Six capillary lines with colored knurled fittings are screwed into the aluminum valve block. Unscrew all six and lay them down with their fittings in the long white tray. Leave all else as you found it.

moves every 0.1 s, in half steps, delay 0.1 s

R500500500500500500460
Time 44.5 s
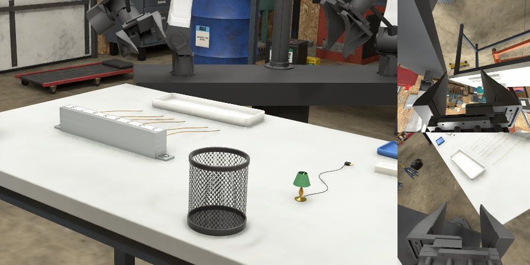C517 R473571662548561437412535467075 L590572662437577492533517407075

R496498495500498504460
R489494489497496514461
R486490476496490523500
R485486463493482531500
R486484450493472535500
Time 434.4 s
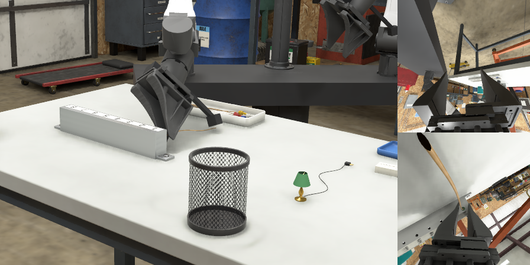C517 R490588535480538410562434458019 L590572662437577492533517407075

R502516506471498460500
R504492498486498486500
R503474490504502516480
R494494491535504549500
R496510491557506572500
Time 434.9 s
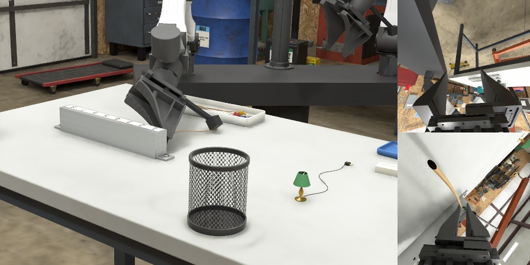C517 R490588535482534408558428462008 L590572662437577492533517407075

R494508491559506577500
R494504491545504564500
R496506495528502538500
R501510497514502518500
R506512498
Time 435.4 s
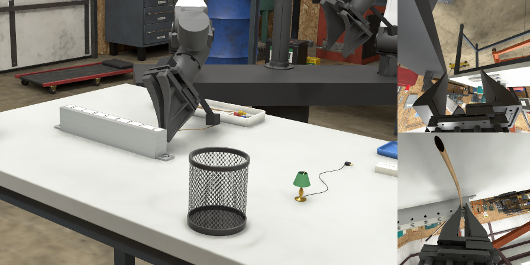C517 R489589535462551423578472444008 L590572662437577492533517407075

R501512497
hold
hold
hold
hold
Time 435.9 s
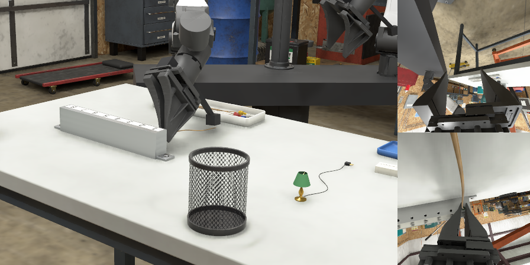C517 R490589535462551422578472444008 L590572662437577492533517407075

hold
hold
hold
hold
hold
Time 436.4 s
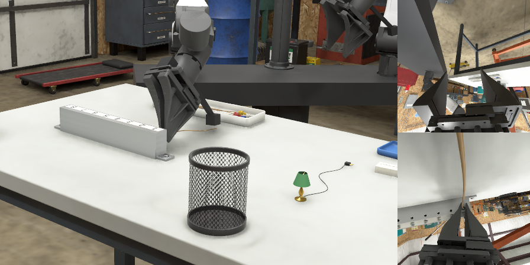C517 R490589535462551422578472444008 L590572662437577492533517407075

hold
R499494498494500496512
R497478499487500488500
R503476503481498480500
R502478506478498472500
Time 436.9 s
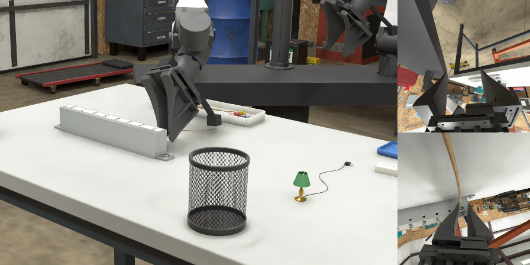C517 R490589535465549420576465445020 L590572662437577492533517407075

R497472503471498466500
R493464499463498461500
R493462499454498452500
R495468498452498446500
R494496502459498447500
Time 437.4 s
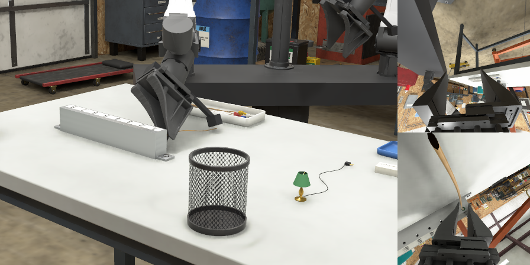C517 R490588535480538410562433458020 L590572662437577492533517407075

R496514506471498460500
R497492497484498483500
R497474488499500509480
R494496491522504534500
R494518496543506554500
